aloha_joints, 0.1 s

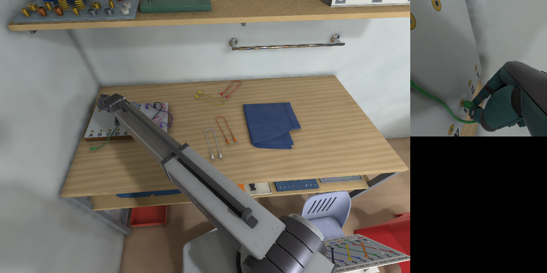R joints -39 83 302 -3 -28 -54, 795 583 889, 69 -11 -72, 17 98 1, 0, tips 14 41 122, 16 58 121, 6 36 82, -8 29 65, -17 31 57. Torso joints 635. Base. Head -5 53. Camera 26 166 1606, 60 -5 -80, -8 -100 0
[-0.688, 1.452, 0.302, -0.058, -0.486, -0.936, 0.00, 0.014, 0.041, 0.122, 0.016, 0.058, 0.121, 0.006, 0.036, 0.082, -0.008, 0.029, 0.065, -0.017, 0.031, 0.057, 0.635, 0.000, 0.000, 0.000, -0.081, 0.929]

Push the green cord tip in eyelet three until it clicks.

[-0.686, 1.446, 0.304, -0.056, -0.485, -0.939, 0.00, 0.019, 0.071, 0.107, 0.021, 0.032, 0.110, 0.006, 0.035, 0.078, -0.008, 0.028, 0.063, -0.017, 0.031, 0.057, 0.634, 0.000, 0.000, 0.000, -0.081, 0.929]
